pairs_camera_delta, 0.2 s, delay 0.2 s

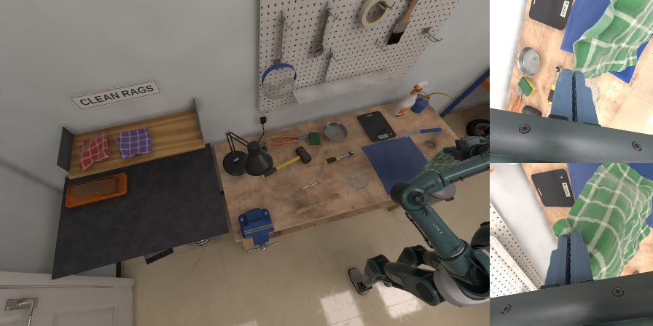R 1027 -99 944, -25 -9 96, 17 98 14, 2. L 827 -52 929, 4 -14 99, 34 93 11, 2. Base. Camera 1218, -4 -47 -88

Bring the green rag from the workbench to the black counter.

R: position x=-32 y=+6 z=-29 rotation rx=-0.4 ry=-0.2 rz=+2.2 grip=-2 | L: position x=-33 y=+6 z=-30 rotation rx=+1.0 ry=-1.8 rz=+0.4 grip=-2
